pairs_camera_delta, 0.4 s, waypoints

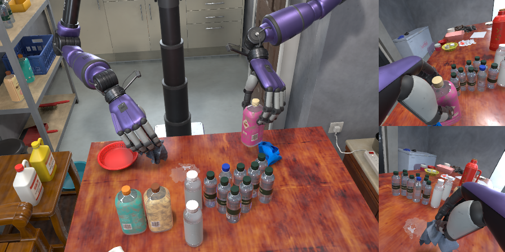R -151 68 1470, 48 73 49, 29 40 -87, 0, tips 28 76 213, 36 99 219, 7 95 217, -22 94 213, -48 98 191. L 279 -47 1461, -23 91 35, -55 -42 72, 67, tips 26 -36 218, 37 -129 220, 8 -129 219, -21 -122 213, -49 -126 191. Camera 1132, -4 -78 -63

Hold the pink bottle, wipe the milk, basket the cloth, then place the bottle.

R: position x=-2 y=-2 z=+0 rotation rx=+0.3 ry=-0.3 rz=+0.1 thumb thumb_x=+0 thumb_y=+3 thumb_z=+0 index index_x=+0 index_y=-10 index_z=-2 middle middle_x=+0 middle_y=+1 middle_z=+1 ring ring_x=+0 ring_y=-1 ring_z=+0 little little_x=+0 little_y=-1 little_z=+0 | L: position x=+0 y=+0 z=+0 rotation rx=+0.0 ry=+0.0 rz=+0.1 grip=-15 thumb thumb_x=+2 thumb_y=-30 thumb_z=-6 index index_x=+0 index_y=+19 index_z=-4 middle middle_x=-1 middle_y=+10 middle_z=-3 little little_x=+0 little_y=+0 little_z=+0
